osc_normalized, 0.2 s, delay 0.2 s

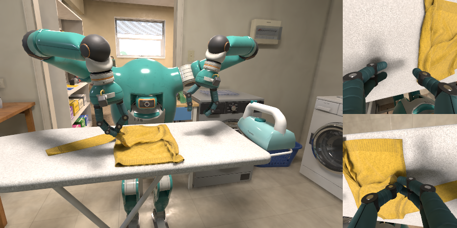R 546 -136 954, -9 14 -99, 0 -99 -14, 0, tips 0 -3 144, 12 3 146, -12 4 147. L 461 162 986, -1 -24 -97, -7 -97 24, 50, tips 0 34 145, 12 -33 147, -12 -33 147. Camera 1115 -94 1165, -94 22 -28, 22 98 2

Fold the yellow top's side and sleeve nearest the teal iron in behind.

[0.041, 0.070, 0.026, -0.036, 0.081, -0.192, 1.00, 0.000, 0.000, 0.000, 0.000, 0.000, 0.000, 0.000, 0.000, 0.000, 0.000, 0.000, 0.000, 0.000, 0.000, 0.000, 0.20, 0.000, 0.000, 0.000, 0.000, 0.000, 0.000, 0.000, 0.000, 0.000]
